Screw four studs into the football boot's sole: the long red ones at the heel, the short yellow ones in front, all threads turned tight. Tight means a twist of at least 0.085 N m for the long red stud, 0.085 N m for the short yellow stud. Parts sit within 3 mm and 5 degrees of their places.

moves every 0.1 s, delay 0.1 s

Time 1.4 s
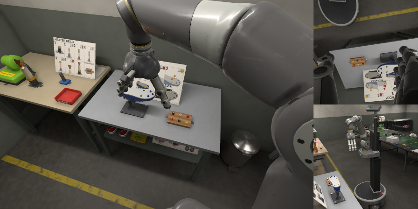C548 R485598348500600500412500548152t500408676i530590678m500590678r470590678e541530267 E529548

hold
Ri500503499r500503499
Ri500513494r500513494
Ri500520490r500520490
Ri500528483r500528483
Ri500521485r500521485
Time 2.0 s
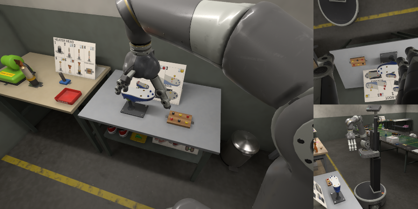C548 R485598348500600500412500548152t500408676i530611668m500590678r470611668e541530267 E529548

Ri500511491r500511491
Ri500505496r500505496
hold
Ri500505496r500505496
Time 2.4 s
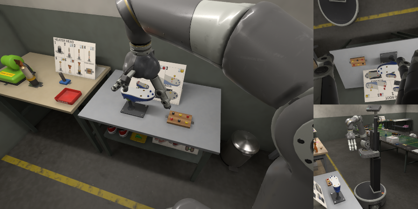C548 R485598348500600500412500548152t500407676i530620661m500590678r470620661e541530267 E529548

Ri500505496r500505496 B500500502
B500500507
B500500515
Ri500502498r500502498 B500500523
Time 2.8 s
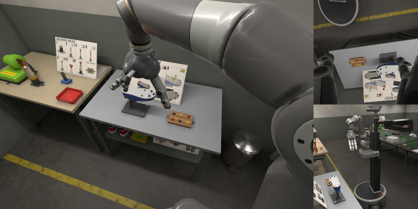C548 R485598348500600500412500548152t500407676i530623659m500590678r470623659e541530267 E529548

B500500530
R499500499 B500500537
Ri500503497r500503497 B500500543
B500500549
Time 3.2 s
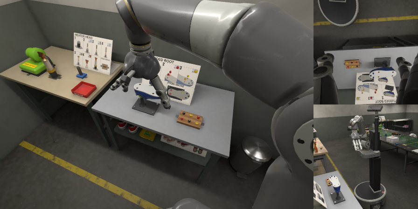C548 R484598348500600500412500548152t500407676i530622659m500590678r470622659e541530267 E529548

B500500555
B500500560
B500500565
B500500570
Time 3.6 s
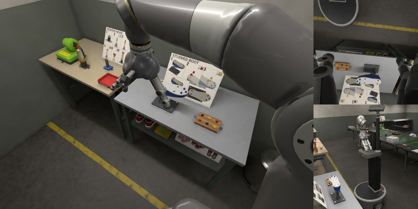C548 R484598348500600500412500548152t500407676i530622659m500590678r470622659e541530267 E529548

R499500500 B500500573
B500500576
B500500578
R500499499 B500500580
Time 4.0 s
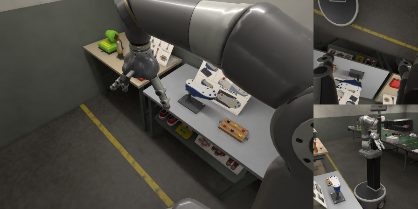C548 R484598348500600500412500548152t500407676i530622659m500590678r470622659e541530267 E529548

B500500581
B500500581
B500500581
B500500580
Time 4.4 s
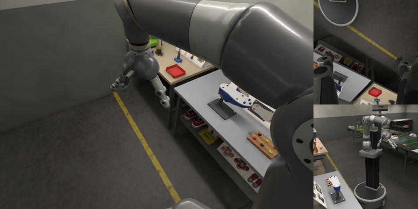C548 R484598348500600500412500548152t500407676i530622659m500590678r470622659e541530267 E529548

B500500579
B500500577
B500500573
B500500570
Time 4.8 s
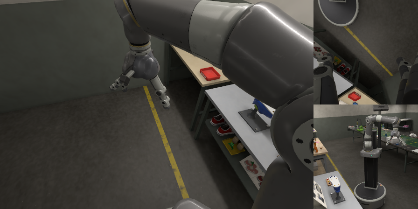C548 R484598348500600500412500548152t500407676i530622659m500590678r470622659e541530267 E529548

B500500565
R501500500 B500500561
B500500556
B500500550
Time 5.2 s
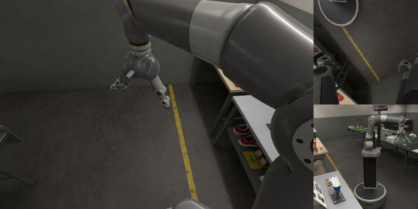C548 R484598348500600500412500548152t500407676i530622659m500590678r470622659e541530267 E529548

B500500543
B500500537
R501500500 B500500531
B500500524
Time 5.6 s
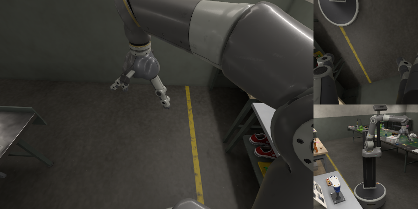C548 R484598348500600500412500548152t500407676i530622659m500590678r470622659e541530267 E529548

B500500516
R502500501 B500500508
B502500502
B507500500
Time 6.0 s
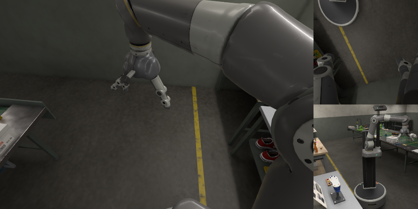C548 R485598348500600500412500548152t500407676i530622659m500590678r470622659e541530267 E529548

R500500500 B515500501
B523500502
B531500502
R501500501 B539500503
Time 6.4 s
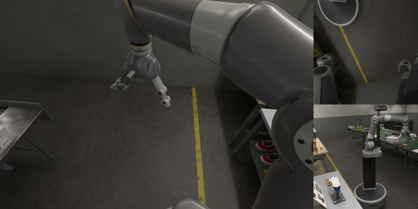C548 R485598348500600500412500548152t500407676i530622659m500590678r470622659e541530267 E529548

B546500504
B552500504
B556500504
B561500505
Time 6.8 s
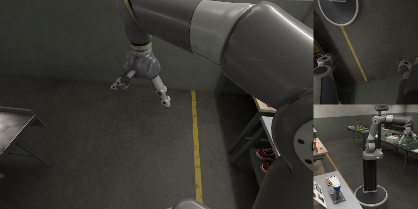C548 R485598348500600500412500548152t500407676i530622659m500590678r470622659e541530267 E529548

B565500506
B567501506
B568501506
B569500504
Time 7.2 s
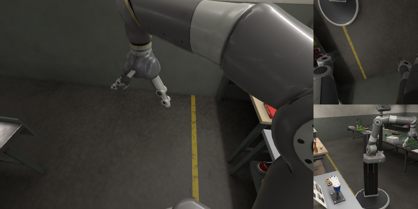C548 R485598348500600500412500548152t500407676i530622659m500590678r470622659e541530267 E529548

B569500504
B566500506
B564500506
B560500505
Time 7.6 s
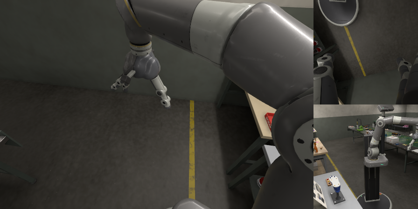C548 R485598348500600500412500548152t500407676i530622659m500590678r470622659e541530267 E529548

B555500505
B549500504
B543500504
B536500503
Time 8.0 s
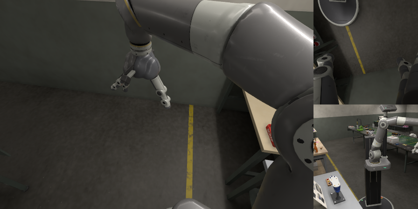C548 R485598348500600500412500548152t500407676i530622659m500590678r470622659e541530266 E529548

B529500502
B521500502
B512500501
B505500499
